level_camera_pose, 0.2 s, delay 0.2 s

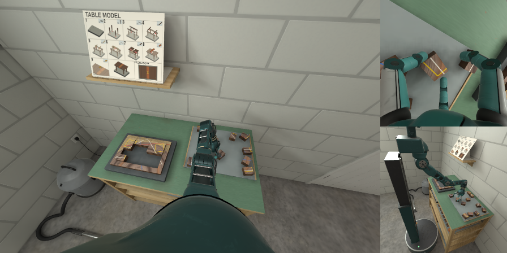R 104 772 396, -24 93 -26, -95 -18 25, 75, tips 0 -46 152, 40 23 152, -39 23 152. Base. Camera 831, 0 76 66, 100 0 0
R526693349476593474405482525075t500500500i500500500m500500500 B500500500

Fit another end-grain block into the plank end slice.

R526694349476593474405482525075
